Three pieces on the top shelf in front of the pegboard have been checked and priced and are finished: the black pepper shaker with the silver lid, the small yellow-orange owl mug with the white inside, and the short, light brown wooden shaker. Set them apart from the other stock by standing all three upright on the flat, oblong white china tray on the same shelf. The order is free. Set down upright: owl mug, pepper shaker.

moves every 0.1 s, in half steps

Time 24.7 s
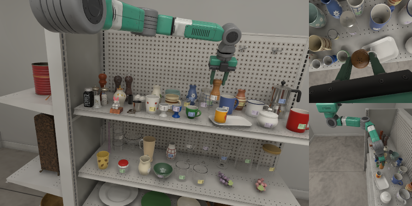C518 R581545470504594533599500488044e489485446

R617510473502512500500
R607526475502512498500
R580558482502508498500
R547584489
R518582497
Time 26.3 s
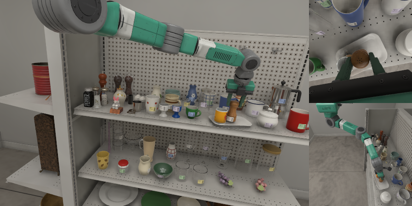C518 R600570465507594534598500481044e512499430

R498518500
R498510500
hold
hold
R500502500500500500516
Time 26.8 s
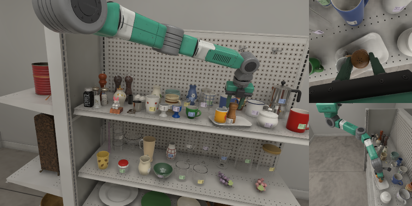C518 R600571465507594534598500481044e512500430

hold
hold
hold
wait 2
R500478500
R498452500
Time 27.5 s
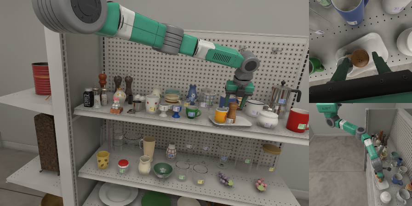C518 R600569465507594534598500481060e512499430

R491420504500496500500
R476408505500490500500
R443420511500480500500
R408452518500474502500e425476555
R382480523500470502500
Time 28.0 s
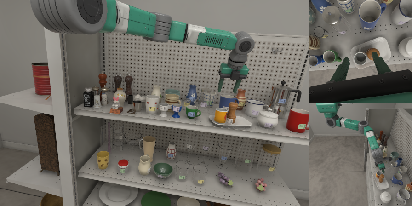C518 R586552467502594535600500495060e502490440

R378494522498470500500
R376500522498468500500
R374502524500466502500
R376502524500464502500
R376502522500462502500e405504525
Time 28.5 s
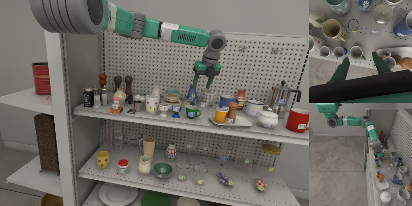C518 R556552473493593535597499523060e477488451

R374502522498460502500e402510519
R376504520498462502497e407504514
R374502522500460502500e404502508
R376502520500460502500
R378500522500460502500
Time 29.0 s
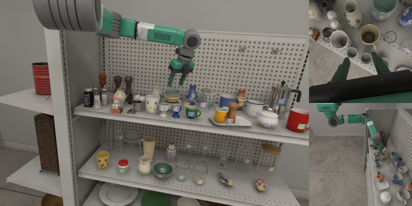C518 R526552478481593531585499553057e453489454

R376504520500460502500
R374502520500460502500
R376502520498460502500
R376500522498460502500e415476484
R379500519500462502500e420472477
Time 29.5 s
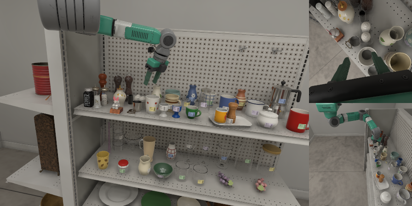C518 R495552484471593523562500578057e430487451

R378500520500462502500e422478474
R378500520500464502500e419492469
R380500521500466502500
R379500519500466502500
R379500519500468500500
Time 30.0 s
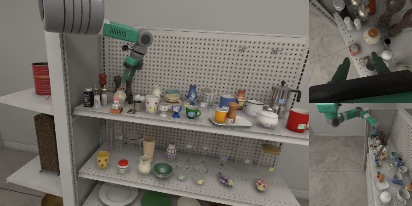C518 R464552488465593513535500594057e410484443

R380500521500470500497
R380500521500472502500
R382500521500476502500e445498460
R380500521500482502500e450502461
R380504521500488502500
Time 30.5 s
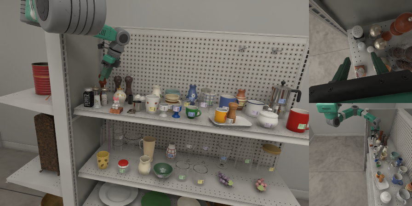C518 R435552494462592506516500599054e396483433

R386512520
R394524519
R425534514
R459538508
R484526503
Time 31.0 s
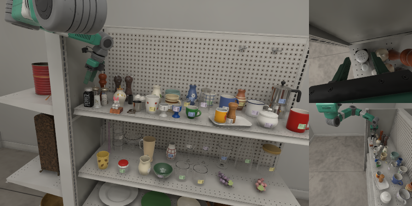C518 R415559497462592505514500599054e388485426

hold
R500502500
hold
hold
R500518502
R502538502
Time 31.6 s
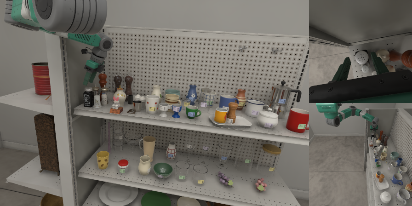C518 R415561498461592506514500599054e388486426

R502552500
R500552500
R500546500
R502536502e505526503
R500522502
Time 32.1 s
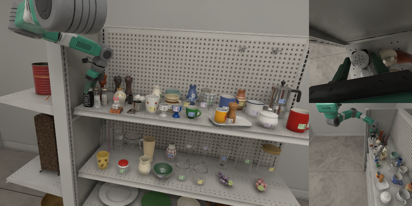C518 R415573498461592505514500599054e389493428

R500508500
hold
R500500500500500500460
R500500500500500500460
R500500500500500500460
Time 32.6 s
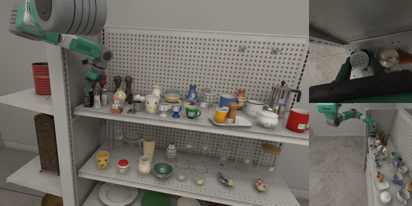C518 R415574498461592506514500599044e389494428

R502500500500500500490
R500500500500500500490
R500500500500500500490
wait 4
R500480500
R500458500
R500432502
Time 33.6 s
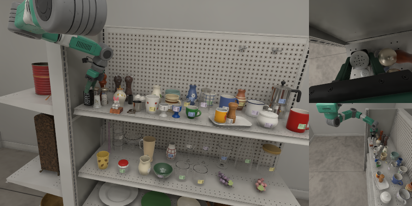C518 R415570498461592506514500599044e389492427

R500414500
R502394500
R510390498500498500500e500448498
R542404494500492500500
R573426488498484500500
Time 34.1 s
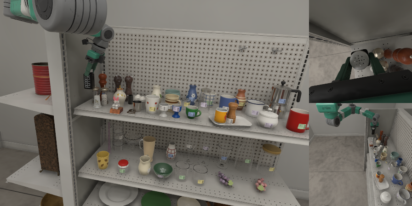C518 R418546497462592505512500599044e388479426

R602458482498474500500e554468547
R614482478500462500500e570468556
R621496474500454500500e582460557
R621498474500448500500e586470555
R624496476500444500500e592472551
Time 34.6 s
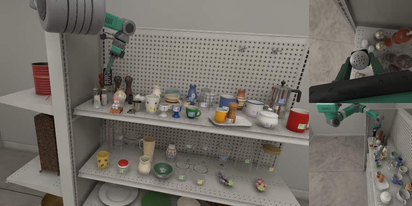C518 R445541492462592492480500598044e405471439

R624498476500442500500e588486546
R620498477500440500500
R619500475500438500500
R615498476500438500500
R614498478500438500500
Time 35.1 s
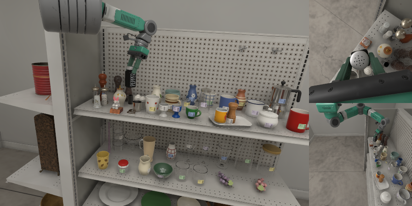C518 R475540485470592474434500575044e425471449

R610498479500438498500
R608498481502440498500
R608498481502440500500
R608498481500440500500
R606498481500438500500
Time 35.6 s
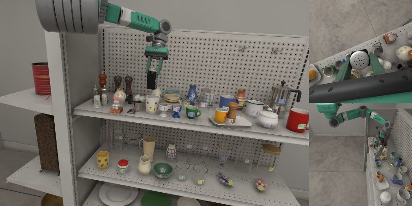C518 R503540480488592463405500531044e440475453

R605498484500438500500
R607498483500438500500
R607498483502438498500
R607498485502438498500
R605498486502438498500
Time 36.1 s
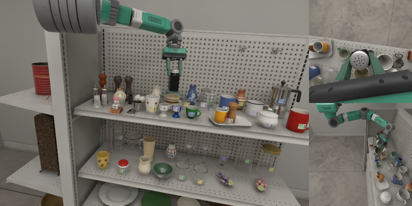C518 R529540476508592462403500478044e451476454

R610498487500438500500
R611496486500438500500
R614496488502438500500
R612498488502438500500
R616498488502438498500
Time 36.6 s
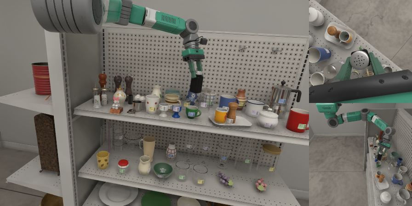C518 R557539472526592471427499431044e464475453

R620496487502438498500
R622496487502440500500
R622496487502442500500
R624496486502444500500
R620498487504448499500
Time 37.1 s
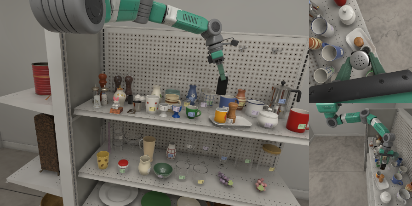C518 R587539469537592487470499404044e485472447

R620498487504452499500
R616506488504458499500
R598536489502472500500
R571572490502486500500
R536598495
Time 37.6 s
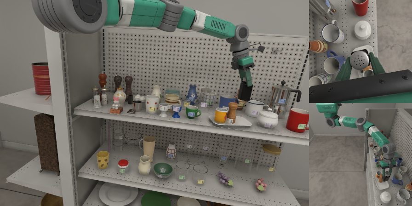C518 R612545465538592499500499400044e511480432

R512604500
R497590505
R494566503
R496534503
R498514502
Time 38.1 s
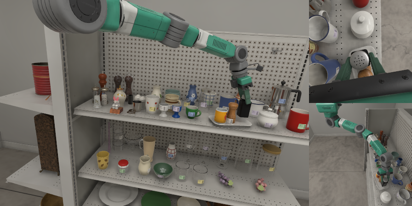C518 R614564465539592500500500400044e514492429

hold
hold
hold
R498512500
R496522501
R496530501
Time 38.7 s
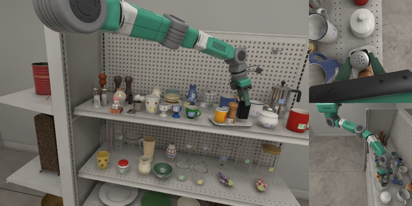C518 R613567465539592500500500400044e514493429

R496528501
R498524498
R498518500
hold
hold
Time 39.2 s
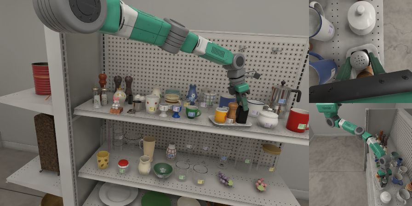C518 R613572465539592500500500400044e515496428

R500500500
hold
hold
R500502500500500500520
hold
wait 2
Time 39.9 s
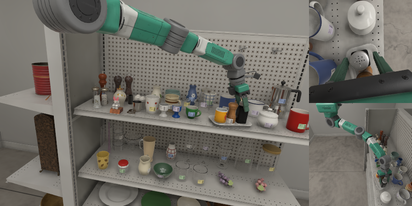C518 R613572465539592500500500400064e515496428

R500490500
R500474500
R500452500
R500432500
R499416494500500500522
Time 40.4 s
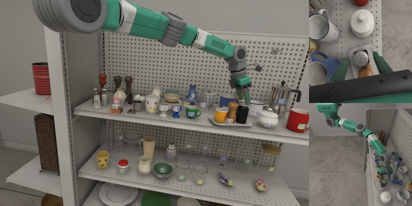C518 R613562465539592500500500400064e513490431

R497408482
R494416467500500500535
R491428453
R490448447498502500506
R491464455
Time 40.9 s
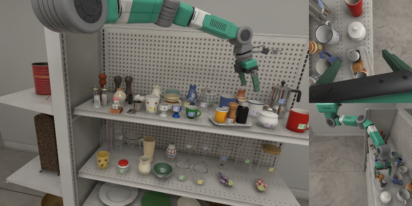C518 R611544455539592500500500400110e506474436

R494478469e494466499
Re497478496
hold
R500502500500500500500
hold
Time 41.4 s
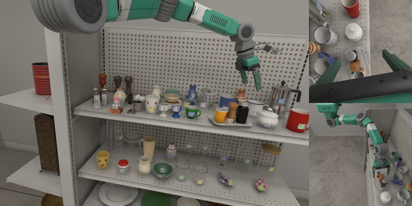C518 R610542453539592500500500400110e505469435

hold
hold
hold
hold
hold
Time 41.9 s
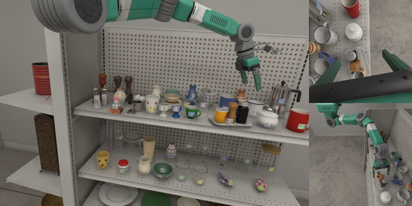C518 R610542453539592500500500400110e505469435

done
